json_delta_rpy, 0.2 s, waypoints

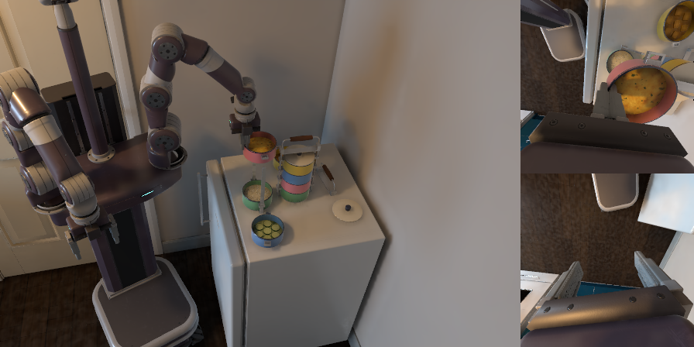R 322 -137 284, 0 0 -100, 0 100 0, 94. L 170 425 291, -1 0 -100, 34 94 0, 4. Base. Camera 1173 -200 1303, -59 41 -70, 54 84 4

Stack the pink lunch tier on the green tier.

{"right": {"position": {"x": -0.5, "y": -0.3, "z": -0.6}}, "left": {"position": {"x": 2.8, "y": -0.1, "z": -26.5}, "rotation": {"roll": 0.1, "pitch": 0.0, "yaw": -0.1}, "grip": 0.00}, "base": {"forward": -0.4, "left": 0.2, "turn_left": 0.0}}
